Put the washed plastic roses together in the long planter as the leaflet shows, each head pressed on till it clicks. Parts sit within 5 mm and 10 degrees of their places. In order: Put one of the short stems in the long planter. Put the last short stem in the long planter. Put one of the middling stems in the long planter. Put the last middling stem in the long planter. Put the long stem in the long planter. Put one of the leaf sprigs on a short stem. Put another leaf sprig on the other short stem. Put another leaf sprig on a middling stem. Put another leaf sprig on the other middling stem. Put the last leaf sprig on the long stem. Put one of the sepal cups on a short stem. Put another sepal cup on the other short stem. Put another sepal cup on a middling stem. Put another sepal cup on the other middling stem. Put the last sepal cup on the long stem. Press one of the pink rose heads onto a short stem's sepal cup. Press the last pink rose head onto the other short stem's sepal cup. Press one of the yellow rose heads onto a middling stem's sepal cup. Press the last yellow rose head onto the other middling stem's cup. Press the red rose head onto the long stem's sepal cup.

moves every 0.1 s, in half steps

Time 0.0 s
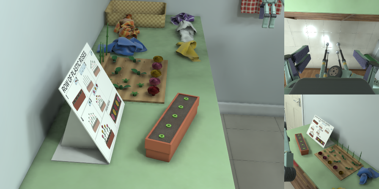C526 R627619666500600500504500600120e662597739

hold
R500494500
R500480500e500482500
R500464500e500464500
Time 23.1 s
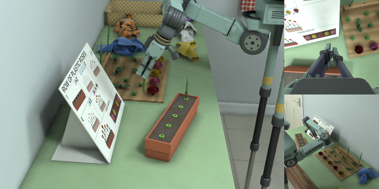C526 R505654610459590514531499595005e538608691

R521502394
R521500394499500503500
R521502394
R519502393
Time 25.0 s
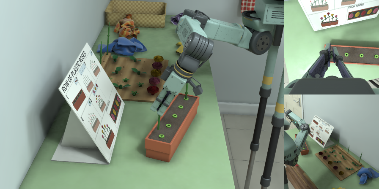C526 R517655545458590513530500595005e548610626

R506506500497500497500
R510512498496500495500
R512514497
R511516495499500498500
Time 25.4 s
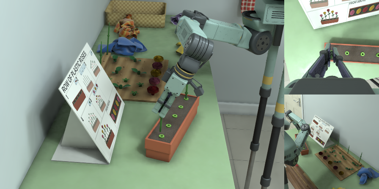C526 R519657544460591512530501595005e547611627

R507516497
R504516498
R500514500e496514500
R500512500
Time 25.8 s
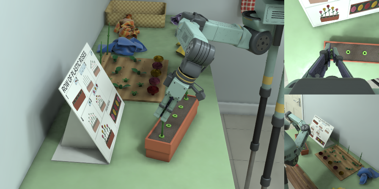C526 R520661544460591512530501595005e547613627

R500508500
hold
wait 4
R502500499
hold
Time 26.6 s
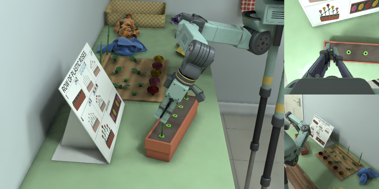C526 R520662544460591512530501595005e547614627

hold
R500510500
R500520500
R500526500
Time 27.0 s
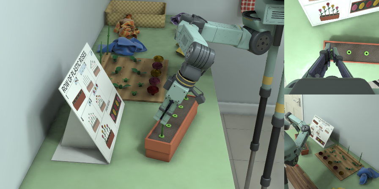C526 R520664544460591512530501595005e546615627

R500524500
R502520499
R502514499
R502508499
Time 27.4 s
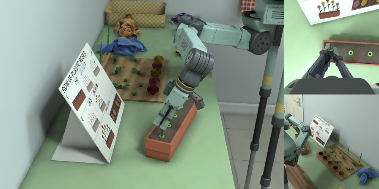C526 R520668544460591512530501595005e546617627

R500506500500500500516
hold
hold
hold
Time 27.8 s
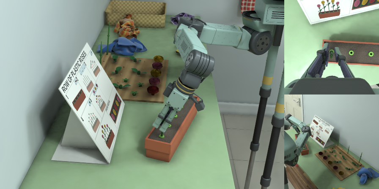C526 R520669544460591512530501595021e546617627

hold
hold
hold
hold
R500474500
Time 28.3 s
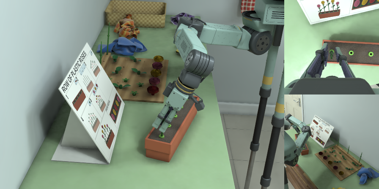C526 R520668544460591512530501595022e545617627

R498446501500500500508
R489434505502498499500
R474438511502494499500
R457454537502492499500
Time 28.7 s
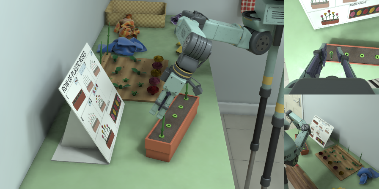C526 R516655546460591511527500596030e547612627

R446470570500490500500
R451486591500492500500
R459494601500494500500
R468498602500494500500
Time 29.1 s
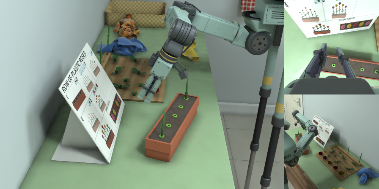C526 R506652566459591509522501598030e540608647

R467498604502496499500e476500605
R468498602502496499500
R468500602502496499500
R467500604502494499500
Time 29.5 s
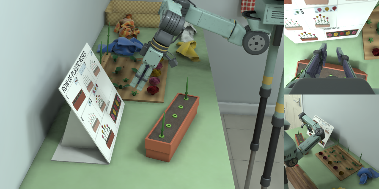C526 R499652588458591507518500598030e536607670

R467498604
R465500605500496500500
R466500601500496500500
R461502600502496499500
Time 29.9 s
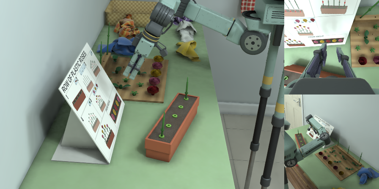C526 R492652611458590506514500599030e538608692

R457504600502496499500e518520581
R451508598500496500500
R449512592500496500500
R445512592
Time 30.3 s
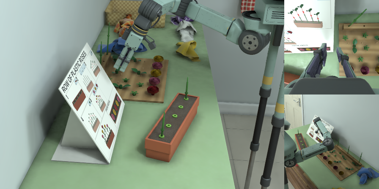C526 R481653632458591504511500599030e543612709

R440514591500498500500
R437516584
R436520580
R438520571
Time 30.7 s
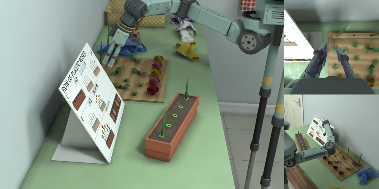C526 R468657650458591504510500599030e547616718

R446518559
R462512539
R479508522
R489502511
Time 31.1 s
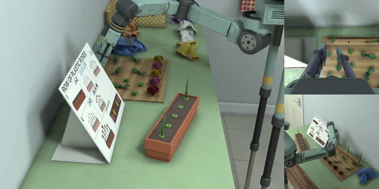C526 R460660658458591504510500599030e547619720

hold
R500500500
hold
R500500500502498499500
hold
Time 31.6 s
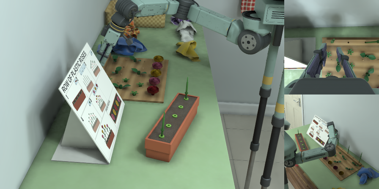C526 R460660658458591504510500600030e547619720

R500500500500500500500
hold
R498502501
R491506499
R483514501
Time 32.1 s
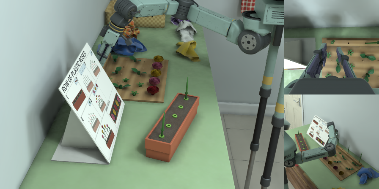C526 R459661658458591504510500600030e547619720

R475522502
R468524502
R470522501
R475520502
